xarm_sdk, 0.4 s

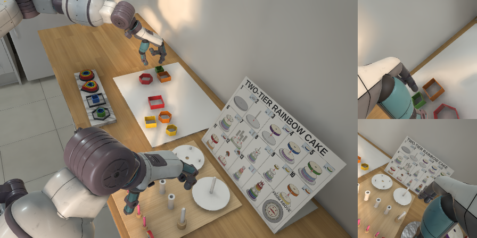R 518 -584 1127, 0 0 -100, 100 0 0, 119, tips 21 -14 152, 30 130 154, 6 130 155. L 899 122 949, 1 -2 -100, -96 28 -1, 29, tips 21 -24 153, 22 -92 154, 9 -55 93. Base. Camera 339 -887 1711, 42 58 -70, 84 -54 6
right.set_servo_cartesian([518.0, -583.7, 1127.2, 180.0, 0.1, 90.0])
right.set_gripper_position(850)
right.move_thumb(21.3, -13.6, 151.9)
right.move_index(29.9, 129.6, 153.6)
right.move_middle(5.8, 130.3, 154.5)
left.set_servo_cartesian([899.4, 121.6, 948.9, -179.2, -0.9, -106.2])
left.set_gripper_position(207)
left.move_thumb(21.4, -24.2, 153.0)
left.move_index(22.0, -92.4, 154.3)
left.move_middle(8.5, -54.5, 92.5)
base.move(0.0, 0.0, 0.0)

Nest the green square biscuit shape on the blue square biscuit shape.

right.set_servo_cartesian([517.9, -583.8, 1127.2, 179.9, 0.0, 90.0])
right.move_thumb(21.2, -13.5, 151.9)
right.move_index(30.0, 129.5, 153.6)
left.set_servo_cartesian([940.6, 139.4, 932.5, -178.7, 0.2, -99.1])
left.set_gripper_position(208)
left.move_thumb(21.2, -24.3, 153.0)
left.move_index(22.0, -92.2, 154.3)
left.move_middle(8.5, -54.6, 91.9)
base.move(-0.1, 0.0, 0.0)
